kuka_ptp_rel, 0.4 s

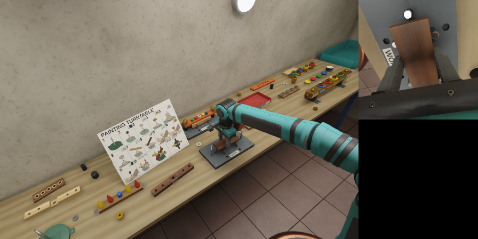R joints -57 5 98 0 77 96, 415 540 73, 0 1 -100, 63 78 0, 49. Base. Camera -304 449 840, 70 33 -64, 35 -93 -11

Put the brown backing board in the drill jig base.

PTP_REL {A1 0.01, A2 0.26, A3 1.19, A4 0.00, A5 -1.44, A6 -0.01}
GRIP(39.1)
